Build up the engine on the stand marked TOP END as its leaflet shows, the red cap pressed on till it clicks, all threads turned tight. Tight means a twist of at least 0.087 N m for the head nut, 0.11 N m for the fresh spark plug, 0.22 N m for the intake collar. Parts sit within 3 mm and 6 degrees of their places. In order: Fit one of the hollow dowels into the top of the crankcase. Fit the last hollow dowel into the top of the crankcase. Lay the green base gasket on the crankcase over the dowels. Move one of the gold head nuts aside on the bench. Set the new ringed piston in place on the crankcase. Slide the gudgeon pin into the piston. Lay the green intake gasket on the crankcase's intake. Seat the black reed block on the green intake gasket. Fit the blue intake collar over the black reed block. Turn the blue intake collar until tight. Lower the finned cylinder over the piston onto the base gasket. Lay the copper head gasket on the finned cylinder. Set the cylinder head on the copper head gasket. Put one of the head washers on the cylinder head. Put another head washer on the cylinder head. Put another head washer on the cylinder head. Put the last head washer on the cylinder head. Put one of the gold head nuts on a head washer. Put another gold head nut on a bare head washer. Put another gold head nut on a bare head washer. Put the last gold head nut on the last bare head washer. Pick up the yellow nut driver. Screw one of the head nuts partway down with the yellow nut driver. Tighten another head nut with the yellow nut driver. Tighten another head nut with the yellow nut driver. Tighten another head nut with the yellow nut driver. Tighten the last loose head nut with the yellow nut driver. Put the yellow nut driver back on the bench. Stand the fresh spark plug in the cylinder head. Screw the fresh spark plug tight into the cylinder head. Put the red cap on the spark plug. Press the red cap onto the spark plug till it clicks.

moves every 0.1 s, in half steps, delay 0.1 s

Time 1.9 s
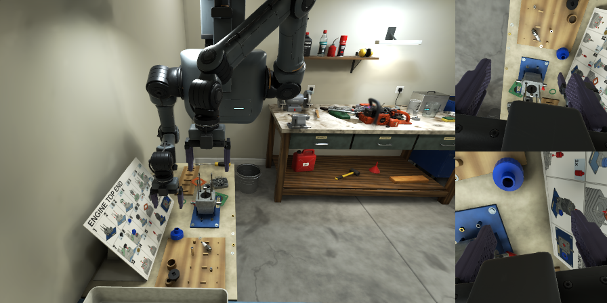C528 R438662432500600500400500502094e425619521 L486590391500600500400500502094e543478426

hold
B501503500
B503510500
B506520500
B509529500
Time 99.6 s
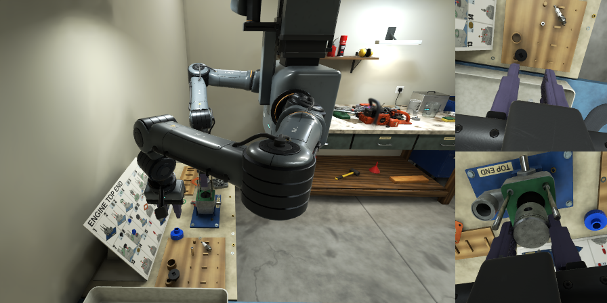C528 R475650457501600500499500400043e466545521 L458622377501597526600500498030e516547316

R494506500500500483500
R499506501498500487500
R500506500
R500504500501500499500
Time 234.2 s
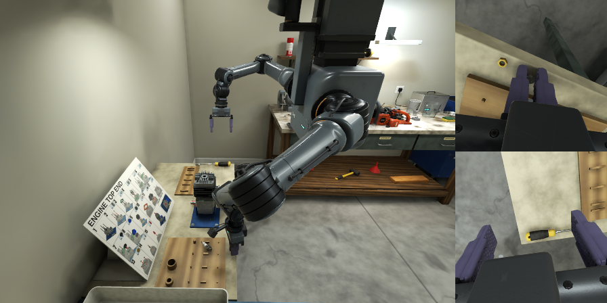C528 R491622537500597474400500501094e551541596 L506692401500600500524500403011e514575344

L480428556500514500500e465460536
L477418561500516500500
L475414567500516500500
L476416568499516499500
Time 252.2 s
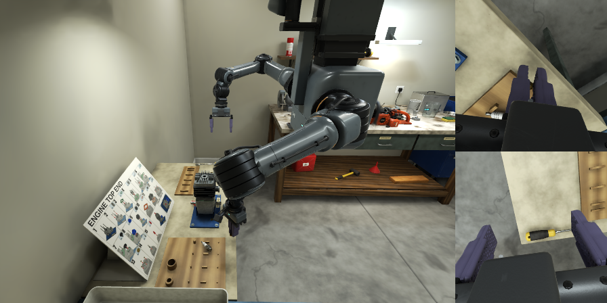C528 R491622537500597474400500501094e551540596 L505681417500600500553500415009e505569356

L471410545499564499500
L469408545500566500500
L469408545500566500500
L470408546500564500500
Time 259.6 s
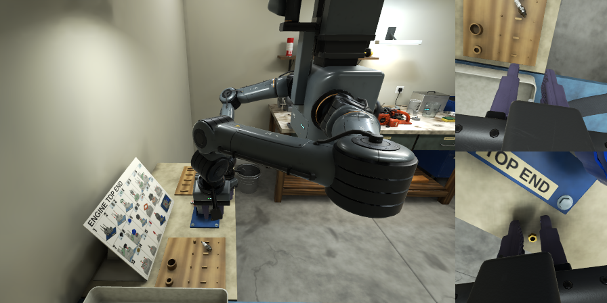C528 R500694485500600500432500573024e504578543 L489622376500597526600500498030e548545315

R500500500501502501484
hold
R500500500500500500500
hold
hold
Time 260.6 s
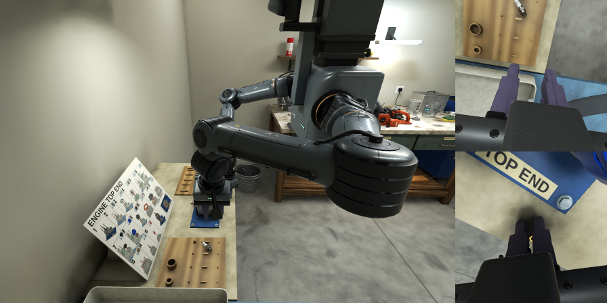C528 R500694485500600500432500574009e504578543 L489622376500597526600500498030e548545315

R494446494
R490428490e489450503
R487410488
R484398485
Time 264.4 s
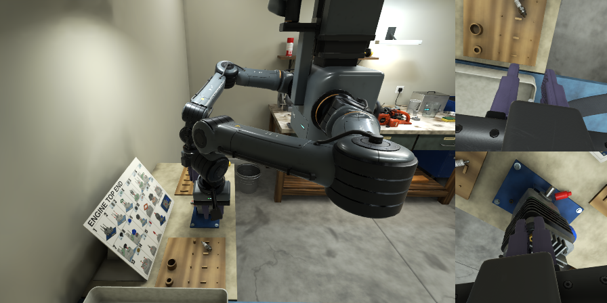C528 R465641448500600500430500572009e497542507 L489622376500597526600500498030e548546315

R500510500
hold
hold
hold
R500500500499500501504
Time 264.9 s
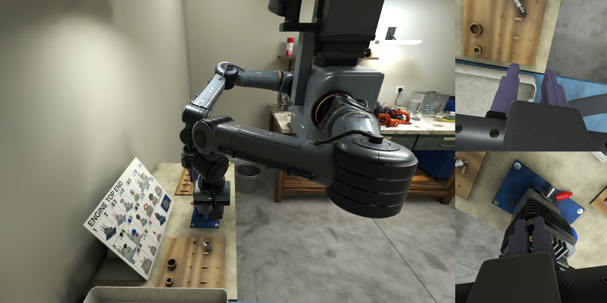C528 R465642448500600500430500572009e497543507 L489622376500597526600500498030e548546315

hold
R499500499
R496500496
R496498496
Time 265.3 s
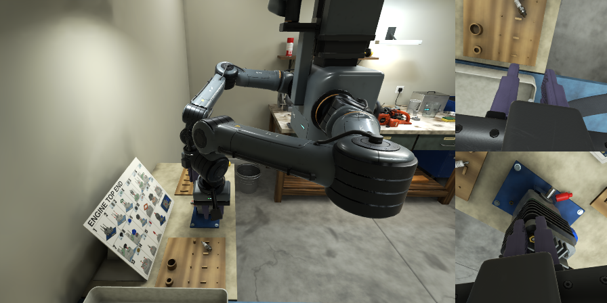C528 R464642448500600500430500572013e497543508 L489622376500597526600500498030e548546315

R497498497
R497500497
hold
hold
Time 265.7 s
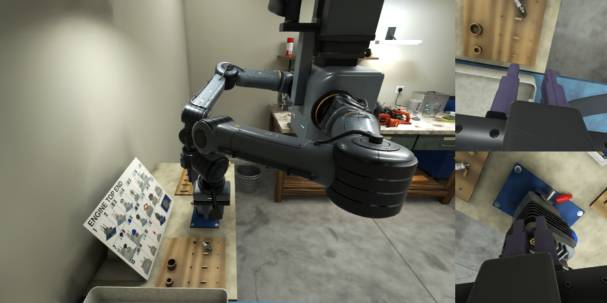C528 R464642447500600500431500572013e497543507 L489622376500597526600500498030e548546315

hold
R500486500 L499508507503494497500
R500472503500500500517 L496518518506486497500
R503462517499494499500e502470524 L495532534508478494500
R511462535497488500500e503462549 L494542547514468491500
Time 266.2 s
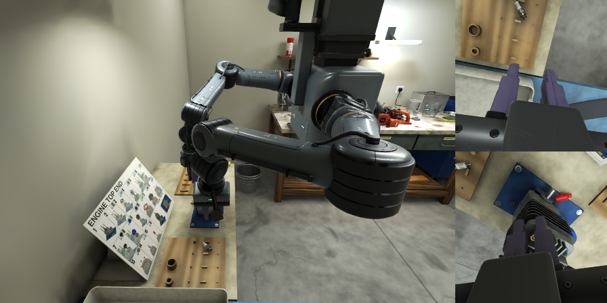C528 R464639447499600500430500572013e498541507 L489624378500596528600499503030e547546316

R518470565494482500500e505464585 L492556561520460488500
R527482587492478500500 L489566570522452483500
R532486600492476500500 L489572578525448480500
R532486600493476502500 L488572580524448478500
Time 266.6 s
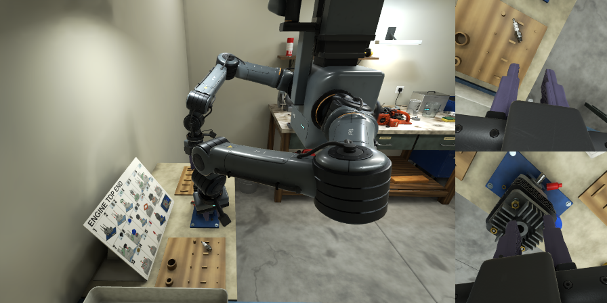C528 R468633460499600495422502562030e499534524 L487635391500592540594487531030e542551317

R532488600493476502500e535480611 L488572580523450475500
R531488598493476502500e544482608 L488572580526452473500
R531486598493476502500e552488608 L488572580528452471500
R532486597493476502500e559494603 L488572577526452470500
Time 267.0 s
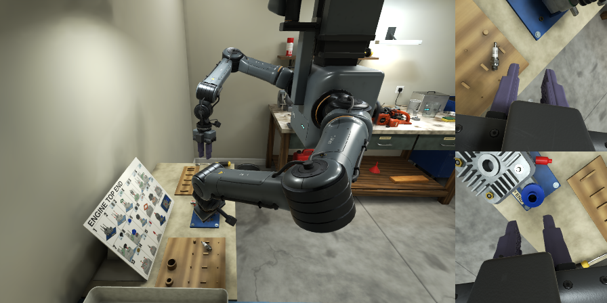C528 R474629482499599490412504547030e506530550 L484651408498583556572462559030e534560322

R531486598492476503500e567496597 L486570578526454467500
R531488598492476503500e574500593 L486572578526458464500
R531488598492476503500e580506587 L488570577526460464500
R531486598492476503500e584522583 L489566572525462465500
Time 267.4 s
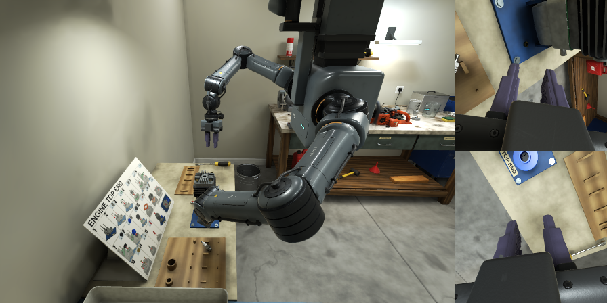C528 R481626504499599483404504529030e521529572 L481667425496571570536436567030e527575330

R531486595493476504500e588534579 L490556562522470468500
R531488595493478504500 L491546550518476473500
R525490584493480504500 L494532536512484481500
R521492570496484504500 L498520523508490488500
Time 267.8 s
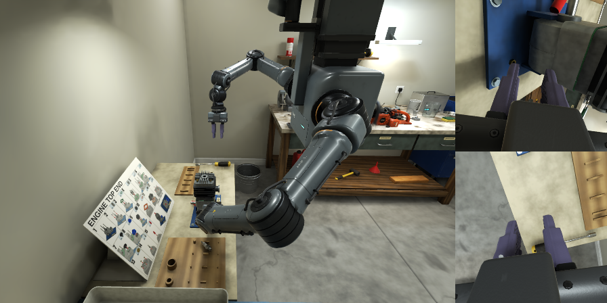C528 R488623525499597477401502512030e541535590 L479680439495560580503420560030e524589340

R514492549497488503500 L497510509
R509494531499492501500 L499504501501498499500
R505498515
hold
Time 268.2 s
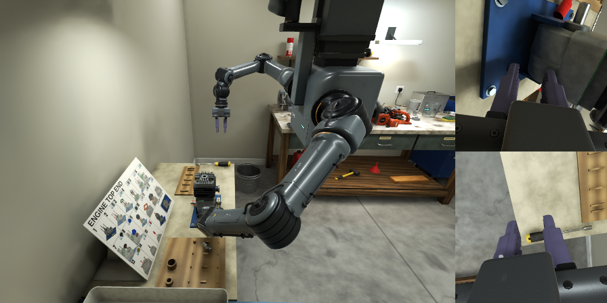C528 R491622537499597474400500502030e552540596 L479683442494557582496418557030e524593342

R500500500500500500500
hold
L500500500500500500470
hold
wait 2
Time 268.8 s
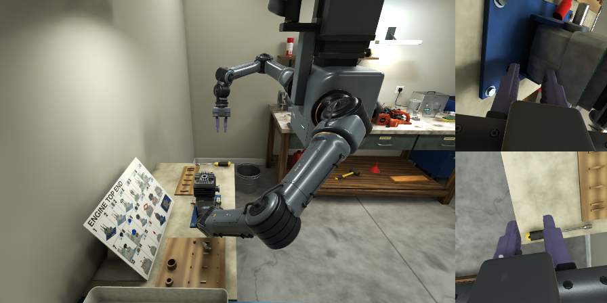C528 R492622537499597474400500502030e552540596 L479683442494557582496418557023e524593342

hold
hold
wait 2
L504508504
L510518510e496506510
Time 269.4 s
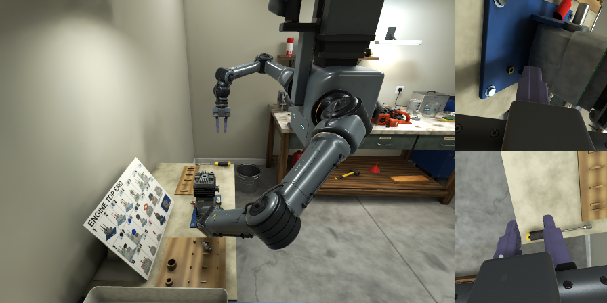C528 R492622537499597474400500502030e552540596 L479683442494557582496418557000e524593342

L513524512
L510522512
L510518510
L507514507
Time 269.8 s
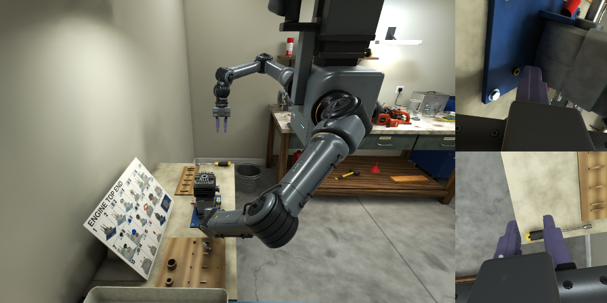C528 R492622537499597474400500502030e552540596 L481687445494557582496418557000e524596345

L501510501
L496508496
L490504490
L487502485
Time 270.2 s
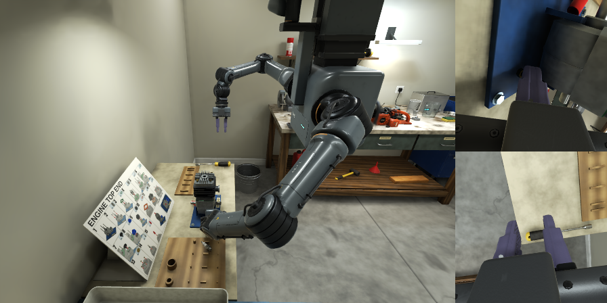C528 R492622537499597474400500502030e552540596 L482689445494557582496418557000e524597346

L487502482
L485502481
L484502482
L484502482
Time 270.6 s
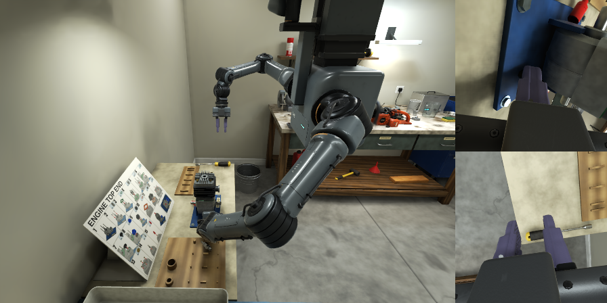C528 R492622537499597474400500502030e552540596 L479689442494557582496418557000e524597346

L485502483497500500500
L487500482
L490496485
L491490489
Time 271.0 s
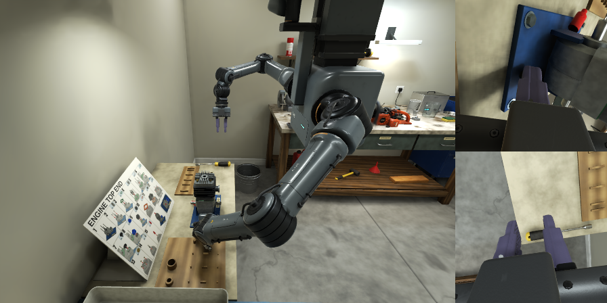C528 R492622537499597474400500502030e552540596 L476689438494558582496418557000e523596346

L494482494
L497476497
L500482500
hold
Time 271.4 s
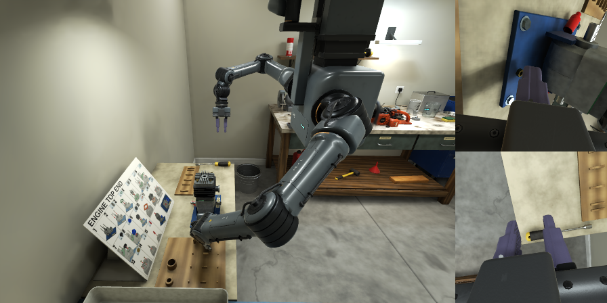C528 R492622537499597474400500502030e552540596 L474686436494558582496418558000e523593344

hold
hold
L506506508
L512510517
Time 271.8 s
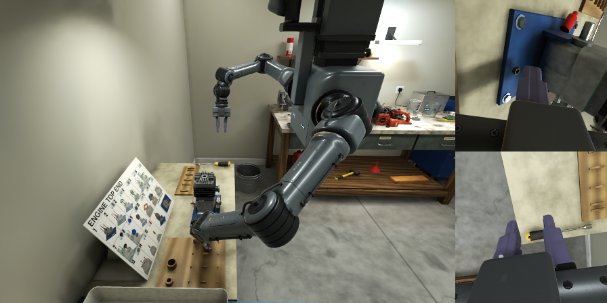C528 R492622537499597474400500502030e552540596 L474685437494558581496418558000e524593343

L513512518
L510512515
L506512508
L503512503e496502507
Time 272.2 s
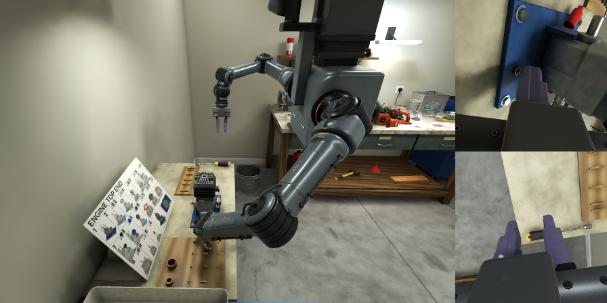C528 R492622537499597474400500502030e552540596 L477688440494558582496418558000e524595345

L498510496
L496508493
L497504492
L496502490
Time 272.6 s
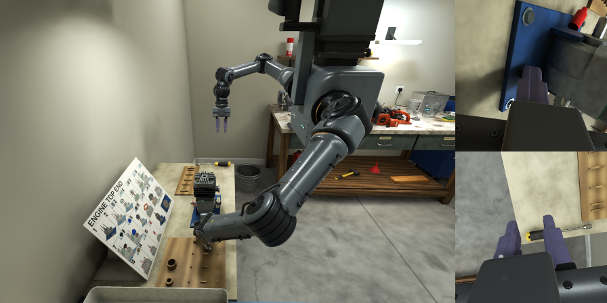C528 R492622537499597474400500502030e552540596 L476689440494557582496418557000e523596346

L495502487
L494502486
L496496490
L498488493
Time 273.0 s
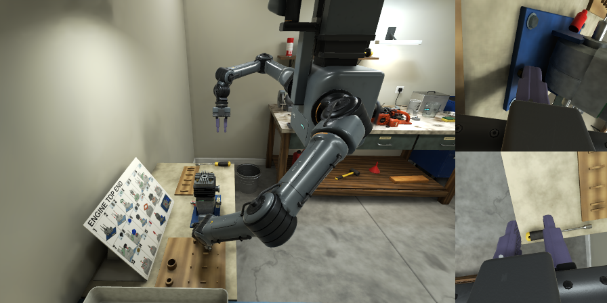C528 R492622537499597474400500502030e552540596 L475689437494557582496418557000e523595345

L499480499
L499476499
L499484501
L500494500
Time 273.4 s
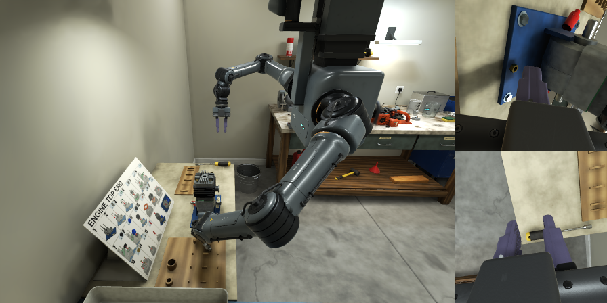C528 R492622537499597474400500502030e552540596 L475685437494558581496418558000e524593343

hold
hold
L501500499493506507524
L500496497486514517500
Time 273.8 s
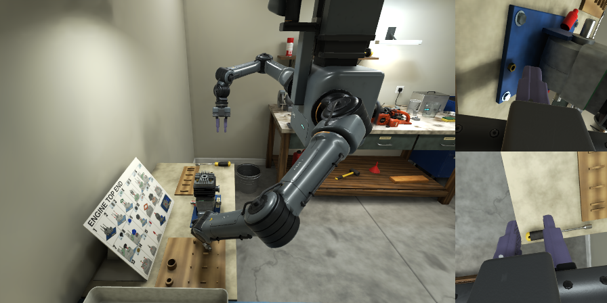C528 R492622537499597474400500502030e552540596 L475685437494558581497419558000e524593343

L500490497475526529500
L500488497464538538500e461446509
L498484496456550543500
L498482493449560545500
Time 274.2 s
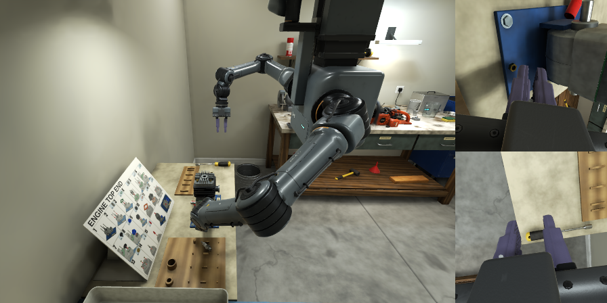C528 R492622537499597474400500502030e552540596 L475683436496573568529436571016e519585344

L501488493447566541500
L503496491447570535500e438438574
L501506490448574528500e439446593
L498514490450576521500
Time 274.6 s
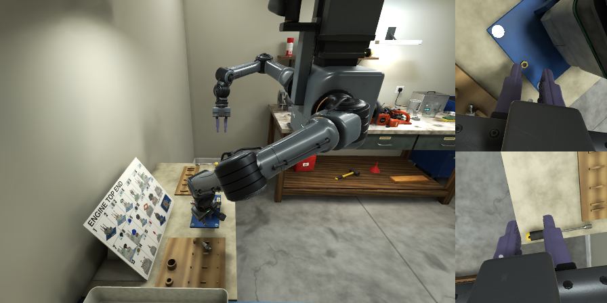C528 R492622537499597474400500502030e552540596 L476681434497593536578479559024e506572354

L501520493455570512500e463488597
L501518496462558505500e476508583
L501516496470542502500e489516558
L501510499480528500500e494512541
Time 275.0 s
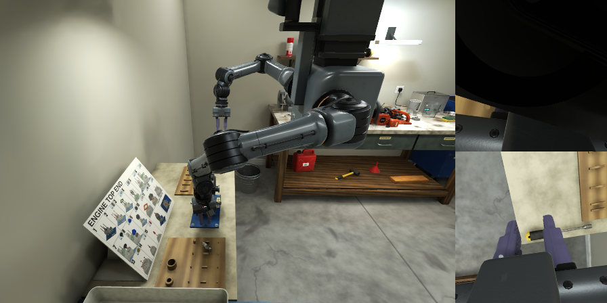C528 R492622537499597474400500502030e552540596 L475685432500600506598499518024e498567374

L501506499492514500500e496504521
hold
hold
hold
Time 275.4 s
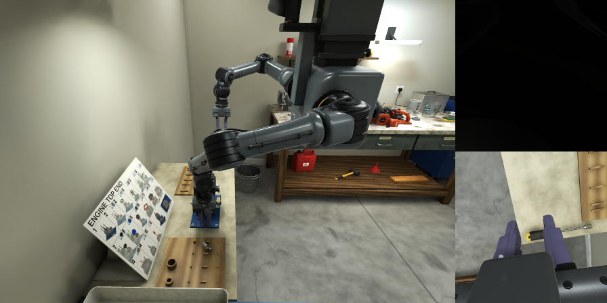C528 R492622537499597474400500502030e552540596 L475686432500600500600500509024e497569379

L501508501
L501518501
L501524501
L500522500
